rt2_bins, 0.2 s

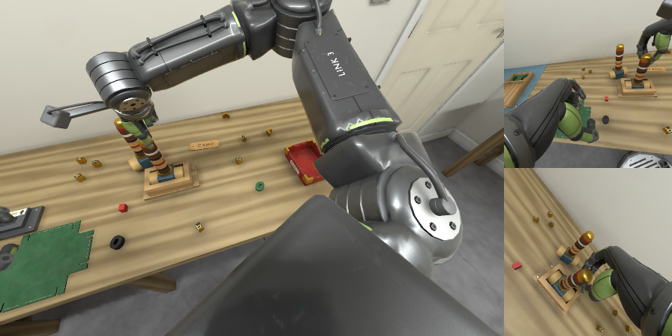R 514 -73 202, 0 -1 -100, 100 -7 0, 22, tips 15 29 124, 25 67 125, 5 63 124, -10 43 56, -22 42 51. L 403 174 236, 0 -39 -92, -100 1 -1, 29, tips 16 -16 107, 16 -77 108, 6 -44 74, -10 -40 66, -21 -39 59. Base. Head -41 53. Camera 77 -48 547, 45 -40 -80, -66 -75 0

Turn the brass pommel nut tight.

0 128 128 128 128 128 118 236 128 128 128 128 128 128 128 128 128 128 128 128 128 128 128 128 128 128 128 128 128 177 128 128 128 128 128 128 128 128 128 128 128 128 128 128 128 128 128 128 128 128
